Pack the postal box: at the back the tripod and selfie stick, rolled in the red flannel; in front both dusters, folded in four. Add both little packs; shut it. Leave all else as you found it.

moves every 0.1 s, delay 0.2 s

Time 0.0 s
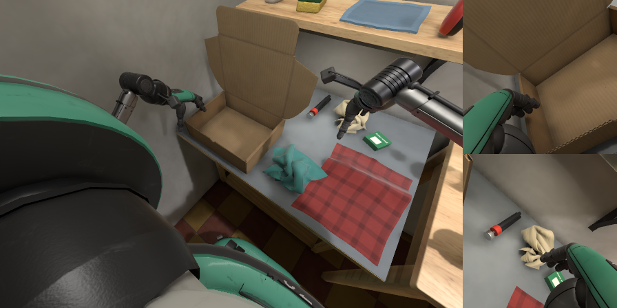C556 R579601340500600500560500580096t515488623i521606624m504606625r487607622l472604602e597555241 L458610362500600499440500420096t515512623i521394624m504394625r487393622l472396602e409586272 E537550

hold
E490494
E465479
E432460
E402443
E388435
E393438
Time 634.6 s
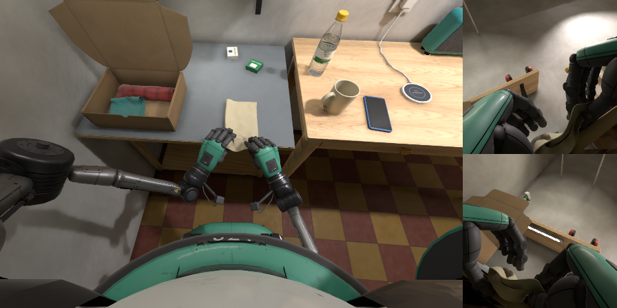C563 R516631325458540581482408536000t515537625i520551626m504552626r488547622l472549610e557598205 L502631328552541575476591466044t516490625i521433624m504429624r487431622l472429609e414573278 E500555

Lt500475496i500504499m500504499l500503500
L501496501t500474496i500505500m500504500r500503500l501503500
Lt500472495i500505499m500504500r500503500l501503500
Lt501471494i500505499m500504500r500503500l500503500
L501495501t501469494i499505499m500504500r500503500l500503500
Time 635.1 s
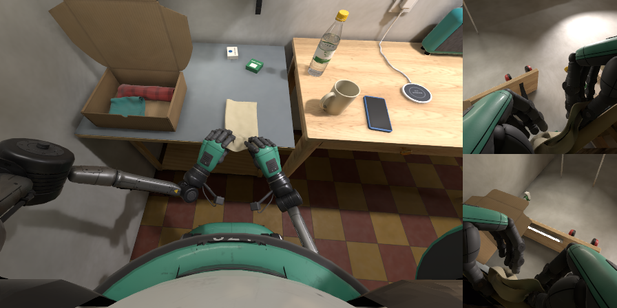C563 R516631325458540581482408536000t515537625i520551626m504552626r488547622l472549610e557598205 L502632328551541575476591466035t516488625i521440623m504435624r487435622l472433609e414573278 E500555

L500497499t500478497i500499501m500501500r500503500l500503500
L500498497t500483498i500496502m500500501r500503500l500503500
L500498496501500499500t499485498r500504500l500504500
L499498496t499487498
L499498496t500488499i500499501
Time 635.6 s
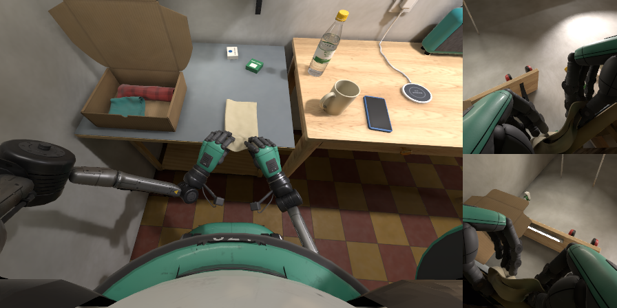C563 R516631325458540581482408536000t515537625i520551626m504552626r488547622l472549610e557598205 L502632327551541575477591467031t516485625i521441624m504438624r487440622l472438609e414574277 E500555

L499497496t500489499i500499501
L499495496t500490499
L498495498t499492499r500501500l500501500
L499498499i500492500m500493501r500492499l500492500
L500497499t499499500
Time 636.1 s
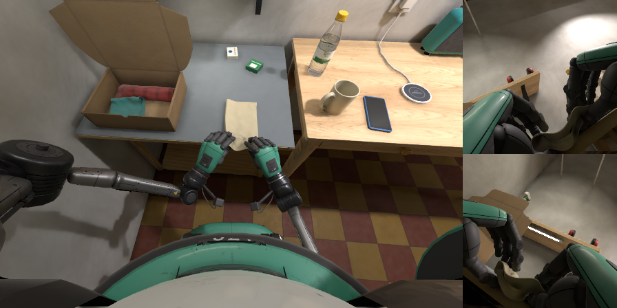C563 R516631326458540581482408536000t515537625i520551626m504552626r488547622l472549610e557598205 L502631327552540576477592467023t516476624i521439625m504438625r487443622l472441609e414573278 E500555

L500497499i500493500r500492500l500492500
L499496499i500497500m500497500r500493501l500493500
L499496499
L499496500
L499496500
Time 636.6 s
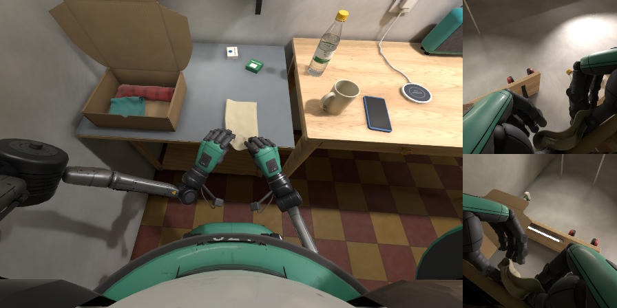C563 R516631325458540581482408536000t515537625i520551626m504552626r488547622l472549610e557598205 L501629326552540575477592467029t515475624i521431625m504431626r487432622l472430609e412572277 E500555

L500496500
hold
L500499499
hold
hold
hold
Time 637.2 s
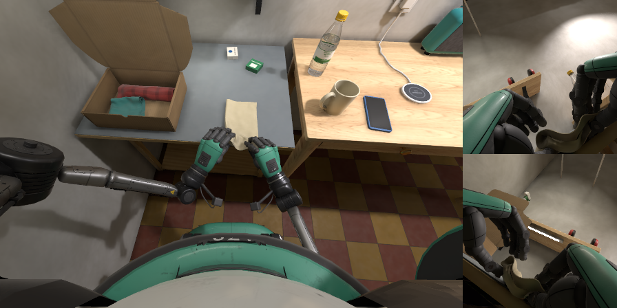C563 R516631325458540581482408536000t515537625i520551626m504552626r488547622l472549610e557598205 L501628326552540575477591467030t515475624i521431625m504430626r487430622l472428609e411571277 E500555

L500500502
L500501504
L500501505
L500501505
L500500503500499500500
hold
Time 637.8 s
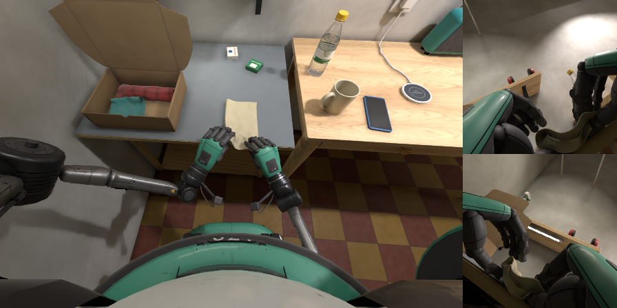C563 R516631325458540581482408536000t515537625i520551626m504552626r488547622l472549610e557598205 L501628328552540575477591467030t515475624i521431625m504430626r487430622l472428609e411571278 E500555

hold
hold
L499501500t500494500i500504500m500505500r500506500l500505500
L499502499
L499502498i500505500m500506500r500506499l500505500
L499502498t500496500i500505500m500506500r500506499l500505500
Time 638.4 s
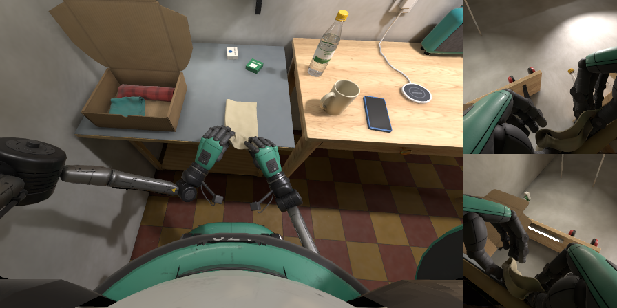C563 R516631325458540581482408536000t515537625i520551626m504552626r488547622l472549610e557598205 L501628328551540576477591467025t515473624i521433625m504433626r487433622l472431609e411572278 E500555

L499502499t500496500i500505500m500506500r500506500l500505500
L500502499i500505500m500506500l500505500
L500502499t500496500i500505500m500506500r500505500l500505500
L499502499t500496500i500505500m500506500r500506500l500505500
L499502499t500496500i500505500m500506500l501505500
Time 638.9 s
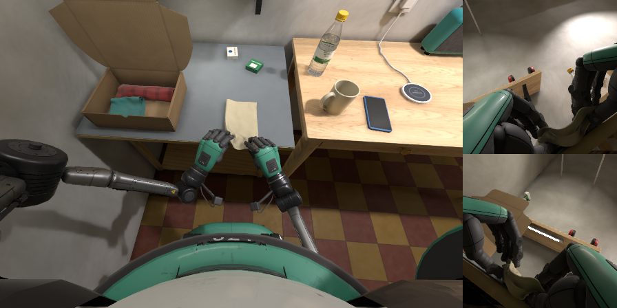C563 R516631325458540581482408536000t515537625i520551626m504552626r488547622l472549610e557598205 L500630327551540576477591467011t515467624i521440625m504442626r487442622l472438609e412572277 E500555

L499502499499501500500t500495500i500506500m500506500r500505500l501505500
Lt500495500i500506500m500506500r500506500l500505500
Lt500495500i500507499m500506499r500506500l500505500
Lt500493499i500508498l500505500
Lt500493499i500506498m500502499l500504500
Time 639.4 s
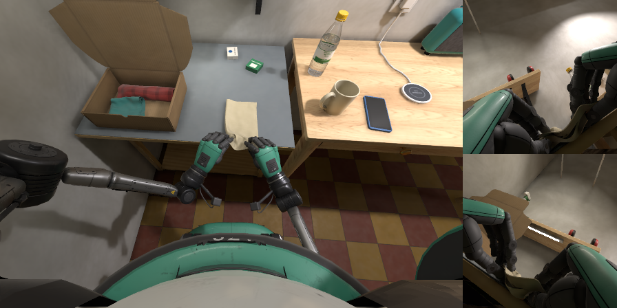C563 R516631325458540581482408536000t515537625i520551626m504552626r488547622l472549610e557598205 L500631327552541575477591466000t515463625i521445627m504450626r487450622l472446609e412573277 E500555

Lt501485495i499509497m500504498
Lt503474490i498515494m501508496
Lt504467485i497519492m501510495
hold
R500499500 L500499499500500501500t503468485
R501495501498499499500 L500495498499500502500
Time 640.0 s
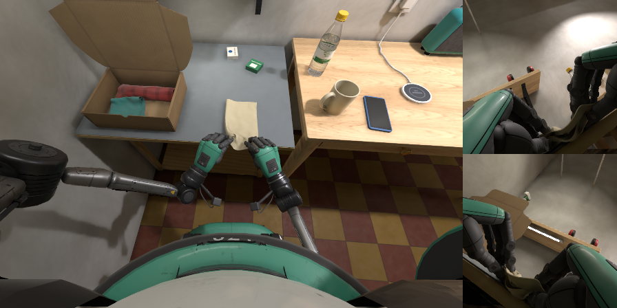C563 R516631325458540581482408536000t515537625i520551626m504552626r488547622l472549610e557598205 L500631327552541575477591466000t515461625i523447627m504452626r487453622l472451609e412573277 E500555

R501491502496498497500 L500490497497501503500t503470486i493519492
R501490503495498497500 L500487497496501503500
R501490503495499497500 L500488497495501503500t504474487e489486503
R501489504495499497500 L500488498495501503500i495522491
R502490504495498497500 L500489498495501504500i496522491
